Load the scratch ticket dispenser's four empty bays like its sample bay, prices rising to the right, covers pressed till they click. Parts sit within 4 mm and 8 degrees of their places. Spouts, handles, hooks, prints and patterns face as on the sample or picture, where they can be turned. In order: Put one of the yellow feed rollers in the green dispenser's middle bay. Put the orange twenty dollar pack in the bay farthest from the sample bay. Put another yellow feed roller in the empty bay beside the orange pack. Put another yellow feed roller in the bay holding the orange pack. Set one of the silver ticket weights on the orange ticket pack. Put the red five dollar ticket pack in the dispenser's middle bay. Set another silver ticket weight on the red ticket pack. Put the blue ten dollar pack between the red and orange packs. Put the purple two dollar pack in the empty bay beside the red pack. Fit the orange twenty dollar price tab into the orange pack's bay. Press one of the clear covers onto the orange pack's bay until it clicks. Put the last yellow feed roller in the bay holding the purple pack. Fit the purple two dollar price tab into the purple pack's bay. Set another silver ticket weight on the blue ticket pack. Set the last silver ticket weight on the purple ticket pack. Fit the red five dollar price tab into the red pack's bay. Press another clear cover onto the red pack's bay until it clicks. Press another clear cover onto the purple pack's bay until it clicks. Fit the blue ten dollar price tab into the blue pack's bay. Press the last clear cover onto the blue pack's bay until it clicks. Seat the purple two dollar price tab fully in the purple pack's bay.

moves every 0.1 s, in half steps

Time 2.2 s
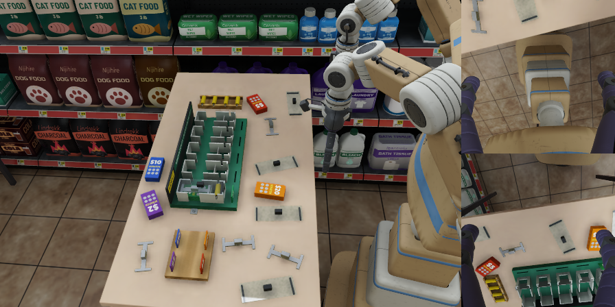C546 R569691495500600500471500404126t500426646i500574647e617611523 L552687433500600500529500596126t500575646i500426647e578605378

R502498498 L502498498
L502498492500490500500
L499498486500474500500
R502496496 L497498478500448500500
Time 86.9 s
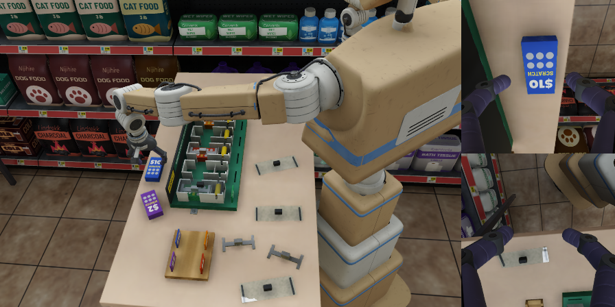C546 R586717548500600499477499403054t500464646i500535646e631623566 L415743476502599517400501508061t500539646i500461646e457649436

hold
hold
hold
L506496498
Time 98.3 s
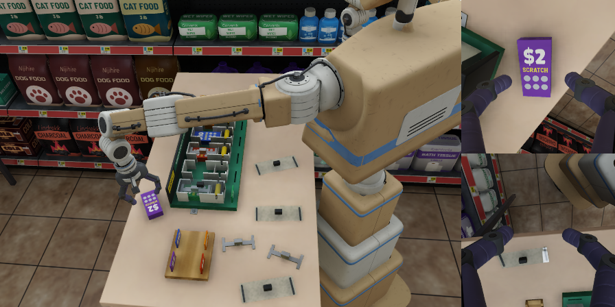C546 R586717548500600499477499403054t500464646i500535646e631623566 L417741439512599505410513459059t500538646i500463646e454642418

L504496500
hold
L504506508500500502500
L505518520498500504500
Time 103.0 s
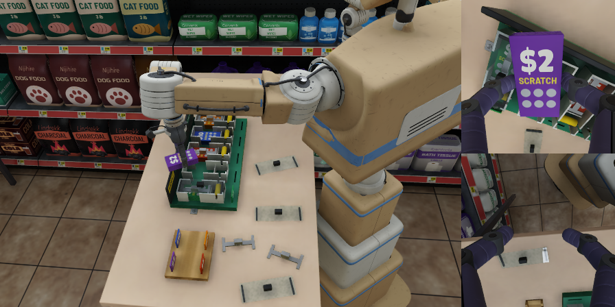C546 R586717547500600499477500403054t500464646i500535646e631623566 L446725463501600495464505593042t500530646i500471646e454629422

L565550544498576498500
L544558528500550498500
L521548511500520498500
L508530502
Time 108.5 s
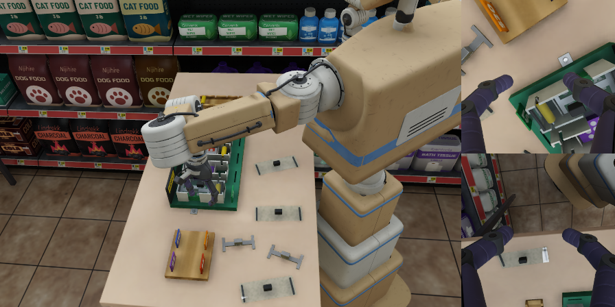C546 R586717548500600499477499403054t500464646i500535646e631623566 L462734427498599487413505549055t500536646i500464646e460638391

L519514385495426510500
L517510407496448508500
L512506437496470506500
L506502468498486504500
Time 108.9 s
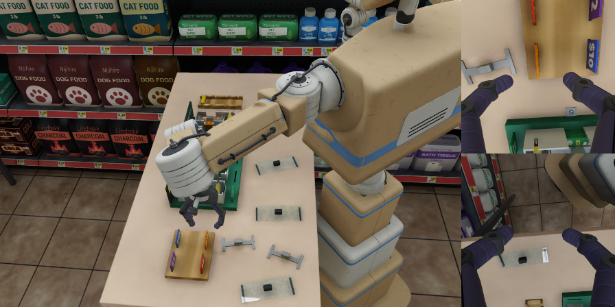C546 R586716547500600499477500403054t500464646i500535646e631623566 L465736408498599484401500511055t500536646i500464646e470639376

hold
L502498500500500500500
hold
hold
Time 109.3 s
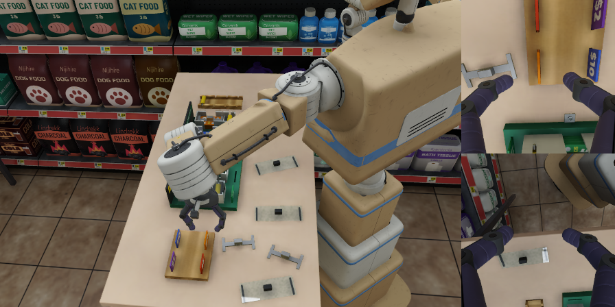C546 R586717548500600499477499403054t500464646i500535646e631624566 L465737407498599483400500509055t500536646i500464646e471639375

hold
L502516498t500490500i500511500
L502534496t500488500i500512500
L502544494498500500500t500488500i500512500
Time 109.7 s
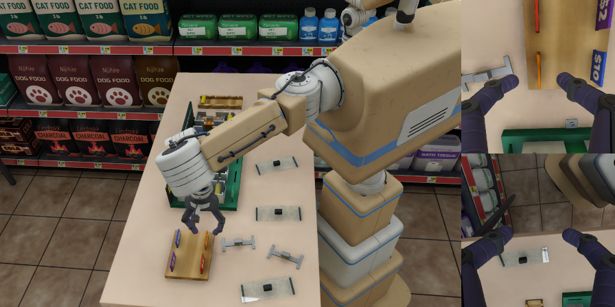C546 R586717547500600499477500403054t500464646i500535646e631623566 L465741406498599483400500509041t500529646i500471647e469639376

L502540496t500488500i500512500
L502536498t500498500i500503500
L504528500t500493498i500511497
L504516498t500499500i500502500
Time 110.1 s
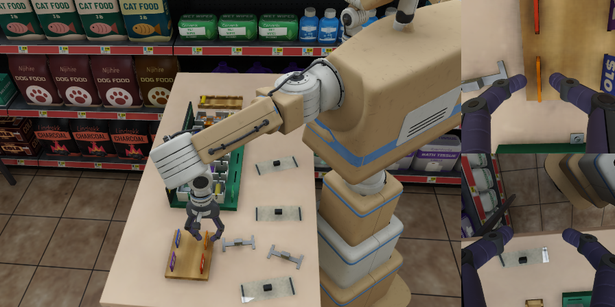C546 R586717547500600499477499403054t500464646i500535646e631623566 L465749406498598482400500509024t500520646i500480646e466640381

L504504500t500492498i500510497
Lt500499501i500501501
Lt500497499i500506498
Lt500498501i500501502
Lt500497501
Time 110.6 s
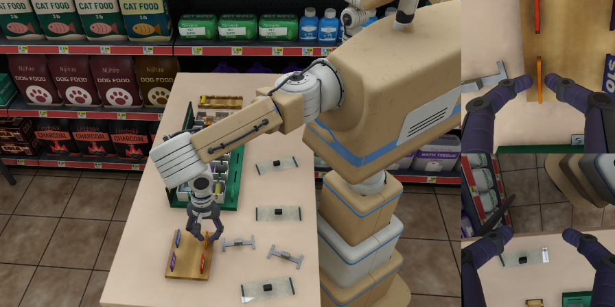C546 R586717547500600499477499403054t500464646i500535646e631623566 L465750406498598482400500509011t500515645i500487645e465640382

Li500501502
Lt500496501i500504501
Lt500495500i500505500
Lt500495500i500506500
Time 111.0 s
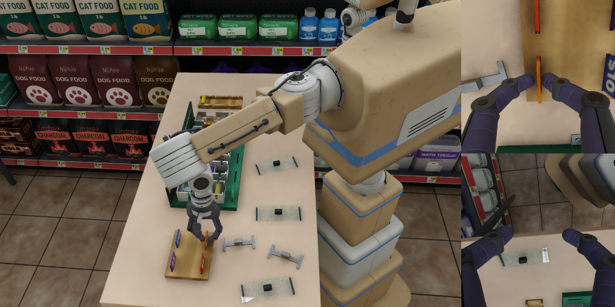C546 R586717547500600499477499403054t500464646i500535646e631623566 L465750406498598482400500509004t500510646i500490647e465640382

Lt500494500i500506500
Lt500496498i500506497
Lt500491495i500515492
Lt500486492i500523487
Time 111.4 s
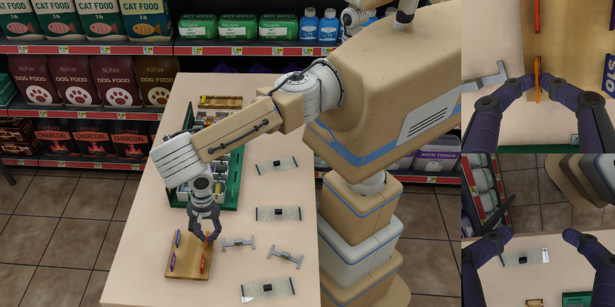C546 R586717547500600499477499403054t500464646i500535646e631623566 L465750406498598482400500509000t500508647i500491647e465640382

L502494498t500485492i500523487
L502474500t500485492
L504450508e509490481
L514430539500498500500e494492506
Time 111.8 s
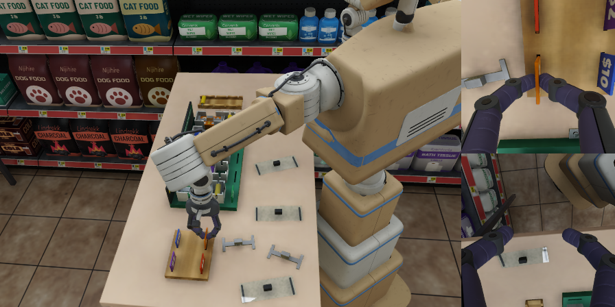C546 R586717547500600499477499403054t500464646i500535646e631623566 L465747406498598483400500509000t500507645i500493646e467639379

L524424575500494500500
L530434602500488500500
L533448618500486500500
L535458622498484498500
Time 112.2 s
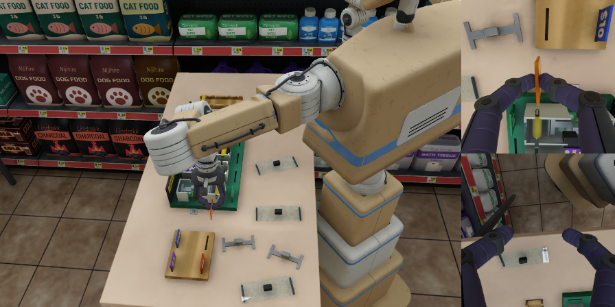C546 R586717548500600499477499403054t500464646i500535646e631623566 L471732426499599483400499502000t500507645i500493646e459639393

L537460622498484498500e458478647
Re500500500 L537462624500482500500e475452654
L535462624500482500500e493434651
L537464618500486500500e510440638
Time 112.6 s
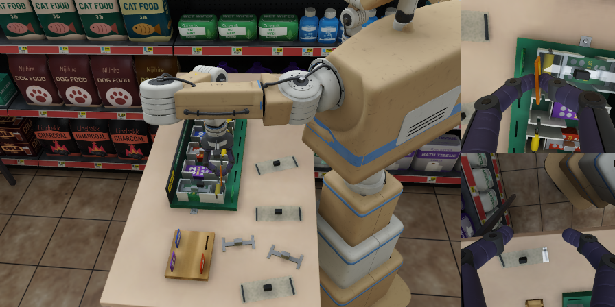C546 R586717548500600499477500403054t500464646i500535646e631623566 L477726448501598483400500492000t500507645i500493646e454631424

L532466608500488500500e521456617
L527472585e521474585
L519482555502496498500
L512490527
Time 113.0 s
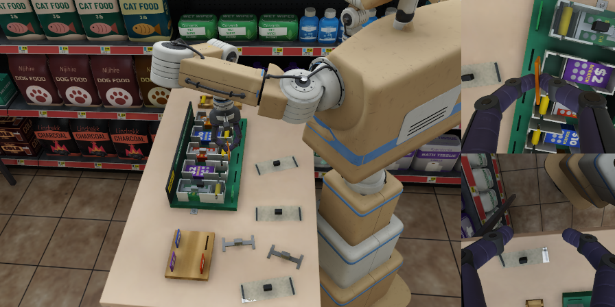C546 R586717548500600499477499403054t500464646i500535646e630623566 L483720469503598482401500485000t500507645i500493646e458624442

hold
hold
hold
hold
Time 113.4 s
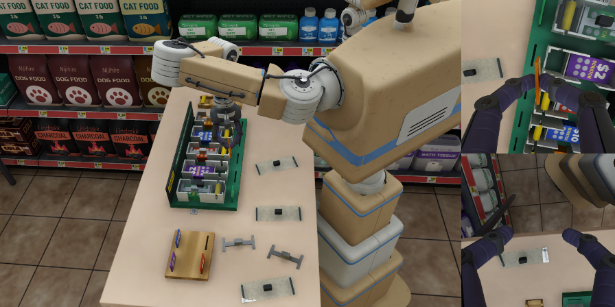C546 R586717548500600499477499403054t500464646i500535646e631623566 L483719471503598483401500484000t500507645i500493646e458624443

hold
L500498498
hold
hold
L502498498
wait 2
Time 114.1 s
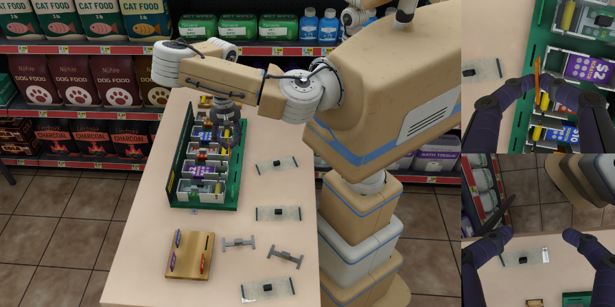C546 R586717548500600499477499403054t500464646i500535646e631623566 L483720470503598483401500484000t500507645i500493646e458625442

B502499497
B508496489
B517491479
B526486469
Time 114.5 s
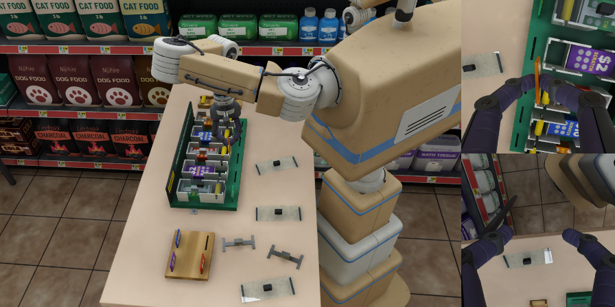C546 R589716550500600500474500403054t500464646i500535646e634623568 L483720476503599483401501487000t500507645i500493646e457625450

L504498506 B533482460
B537479454
B538478451
B537479453
